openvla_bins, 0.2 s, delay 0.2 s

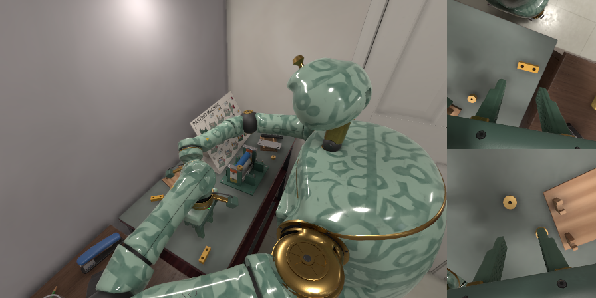R -101 171 814, 4 80 60, -54 -49 69, 44. L -55 230 618, 3 79 61, -40 57 -71, 44. Base. Camera 1514, -3 -79 -61

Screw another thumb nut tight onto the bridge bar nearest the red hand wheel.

124 142 132 127 127 127 102 128 128 128 128 128 128 101 128 128 128
